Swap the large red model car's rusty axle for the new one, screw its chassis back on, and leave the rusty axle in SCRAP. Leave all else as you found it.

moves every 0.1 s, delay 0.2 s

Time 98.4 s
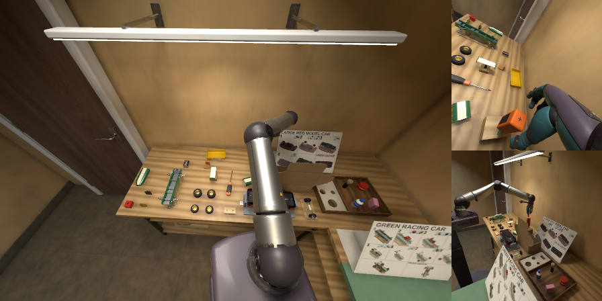C546 R555663426500600500413500549087t517493624i519602625m504588626r487574622l476559605e528584351

Rr501507499l500512495
R500505499t500504501i500498500m500495500r500497499l500490504
R500519500i500498500m500495500l500499501
R500536500500501500500
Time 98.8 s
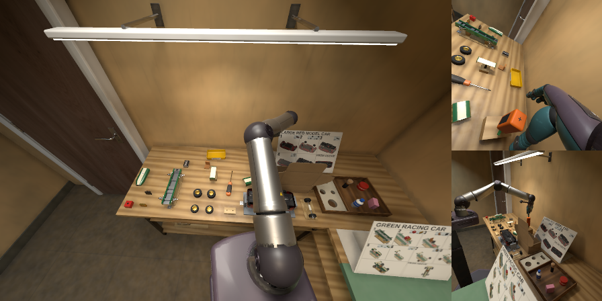C546 R555663426500600500413500549096t515488623i521601626m504605625r488605622l472602604e528584351

R501552500t500506500m500495500r500495500l501496502
R501557499r500495500l501496502
R500552499i500505498m500495500r500495500l500495502
R500539499t500505500i500509498m500495500r500495500l500495501
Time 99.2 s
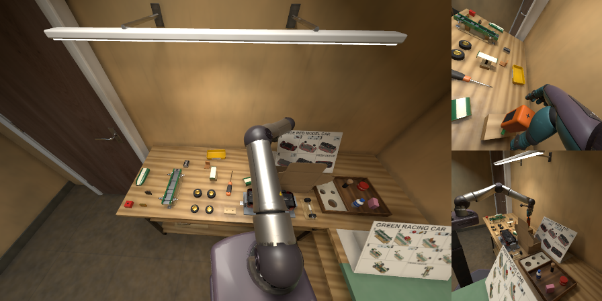C546 R555673426500600500413500549088t515494625i521595627m504599625r487600621l472597606e528589353

R500522499t500506500m500495500r500495500
R500509498m500495500r500495500l500496500
Rt500505500m500495500r500495500l499499499
Rt500505500m500495500r500495500l499501499
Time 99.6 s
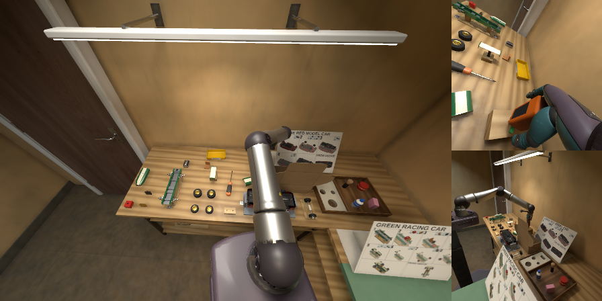C546 R555688426500600500413500549079t515502624i521601626m504591625r487592621l473585610e530598355

Rt500505500m500495500r500495500l499503498
Rt500505500m500495500r500495500l499503498
Rt500505500m500495500r500495500l499504498
Rt500504500m500495500r500495500l499508498
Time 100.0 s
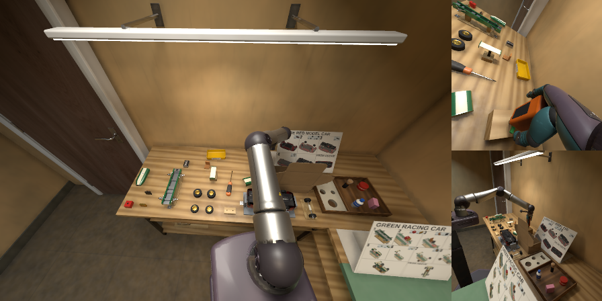C546 R555688426500600500413500549071t515507624i521602625m504586625r487586621l473582611e530598355

Rt500504500m500495500r500495500
Rt500504500m500495500r500495500
Rt500504500m500495500r500495500
Rt500504500m500495500r500495500
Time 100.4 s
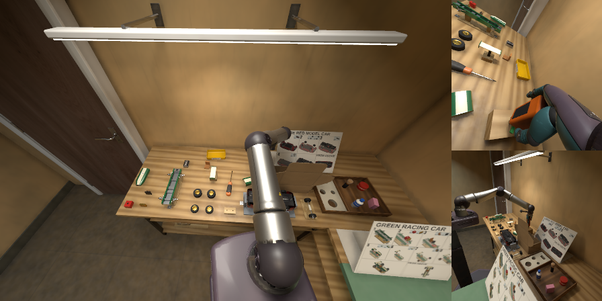C546 R555688426500600500413500549064t515512624i521602625m504579625r487580621l473589609e530598355

Rm499495500r500495500
Rt499503500m499495500r500495500
Rt499498500m500495500r500495500
Rt500498500m500499500r500499500
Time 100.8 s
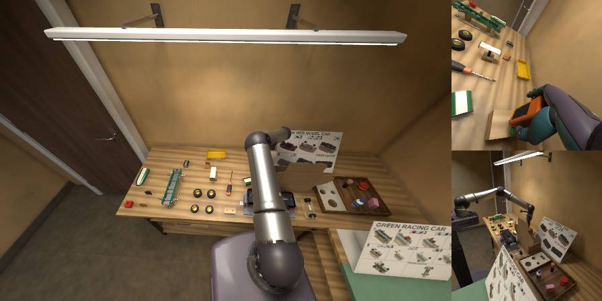C546 R555688426500600500413500549056t516516624i521602625m504573625r487574622l472590609e530598355

Rt501509499i500496501m500497499r500511500
Rt502523496i500489503m500494498l500499500
Rt503534490i500483503m500491496
Rt502528491i500487502m501489496l500499500
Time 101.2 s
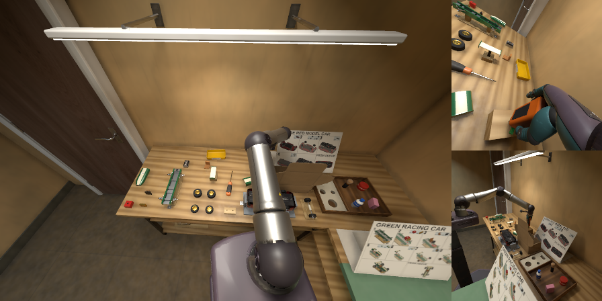C546 R555688426500600500413500549052t515518624i520599626m504572626r487577622l472590609e530598355

Rt501528491i500491501m501483495r500498500l500498501
Ri500500499m501482495r500498500l500497501
Ri500503499l500498501
Rt500529490i500505499l500501500
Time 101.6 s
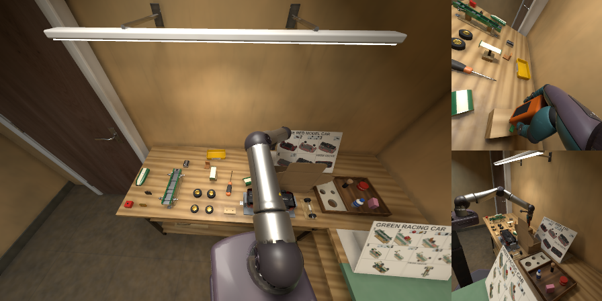C546 R555688426500600499413501549040t517523624i520582629m504573625r487582622l472588609e530598355

hold
Rt500525492i500505499m501487496
Rt500511498i500501500m500494499l500499500
Rt500499500i500499500m500501500r500501500
Rt500497500i500501500m500503500r500503500l500502499
Rt500497500i500501500m500504500r500504500
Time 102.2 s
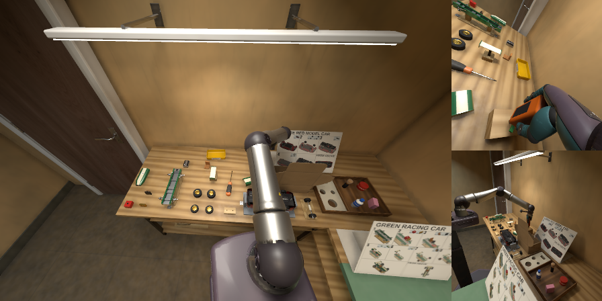C546 R555688426500600499413501549041t517522624i520584629m503573626r487581622l473587610e530598355

Rl499503499
Rt500497500i500504500m500504500l499500500
R501497499t500497500
R501494499
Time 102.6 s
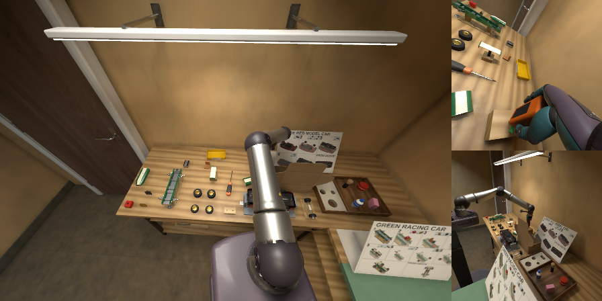C546 R555688426500600500413500549047t517518624i520584629m503577626r487584622l473585610e530598355

R500494499t499493500i500510498m500506499l499503499
Ri501512498
Ri501511497l500504499
Ri501505497m501501500
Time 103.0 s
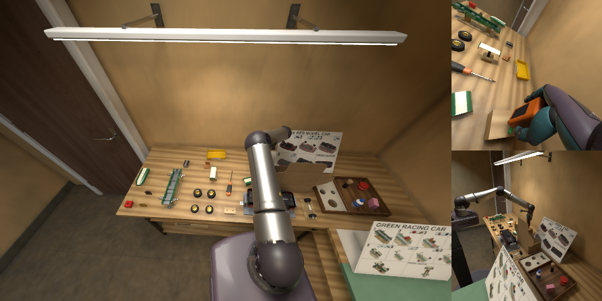C546 R555687426500600500413500549056t516513624i520588629m503582625r487585622l473583611e530597355

Rt499499500i500499498
Ri500499498l499503499
Rt499506500m500495500r500495500l500500499
Rt500505500i500497499l500500499
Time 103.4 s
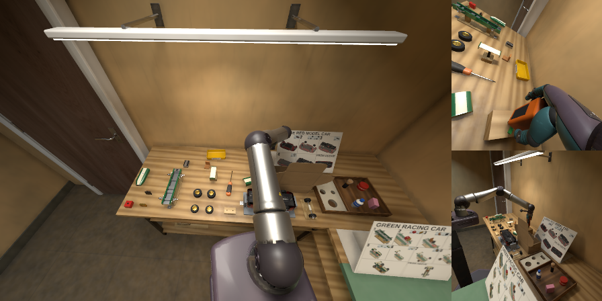C546 R555687426500600500413500549064t516510624i521593627m504585625r487585622l473586610e530597355

Rt500505500i500496500m500495500r500495500l500501499
Rt500504500i500495500m500495500r500495500l499503498
Ri500494500m500495500r500495500l499504498
Rt500503500m500495500r500495500l499506498
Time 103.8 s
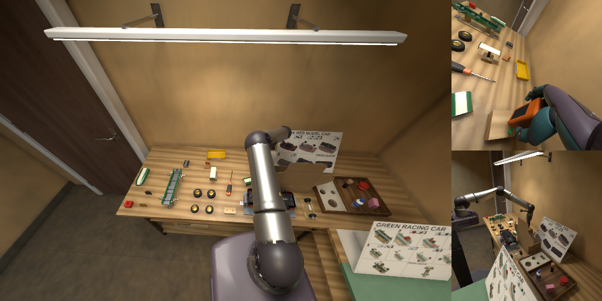C546 R555687426500600500413500549055t515515624i521590625m504579625r487580622l474582611e530597355

Rt500503500i500495500m500495500r500495500l499508498
Rt500503500i500494500m500495500r500495500
Rt500503500m500495500r500495500
Rt500499500i500495500m500501500r500495500
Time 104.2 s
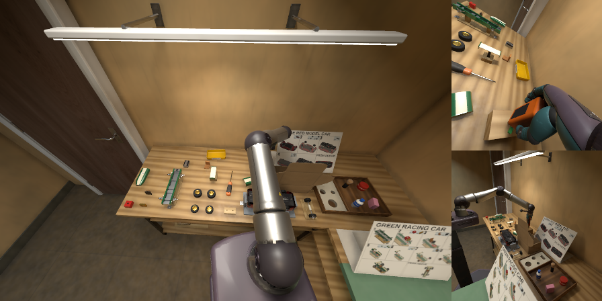C546 R555687426500600500413500549046t515518624i521584625m504573625r488573622l473586610e530597355

Ri500495500m500501500r500495500
Ri500495500r500500499
Ri500495500r500501500
R501499499i500495500
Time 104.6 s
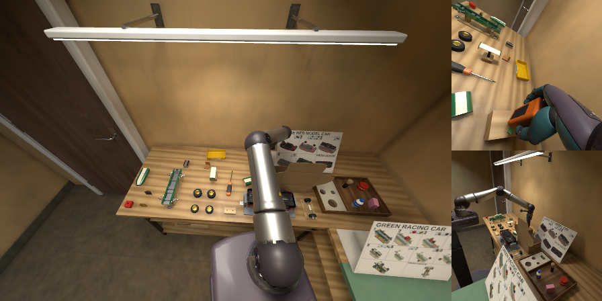C546 R555687426500600500413500549043t515517624i521577625m504573625r487569622l472590609e530597355

Ri500495500
Ri500495500
Rt500509499i500496499m500497499r500498500
Rt501523495i500490497m500494498r500497499l500499500
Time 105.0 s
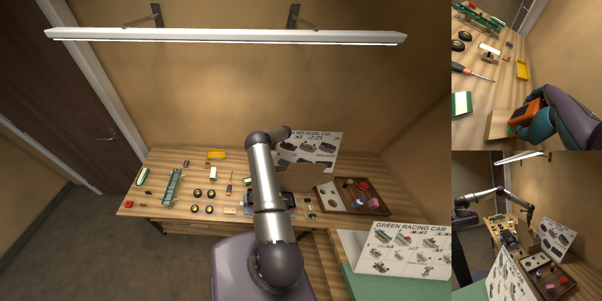C546 R555687426500600500413500549041t515517624i521573625m504573625r487570622l472590609e530597355

Rt503534490i500484496m500491497r500495499
Rt503533490i500483496r500495499l500499500
Rt503533490i499481496m500490498l500498501
Rt502532490i499481495r501494499
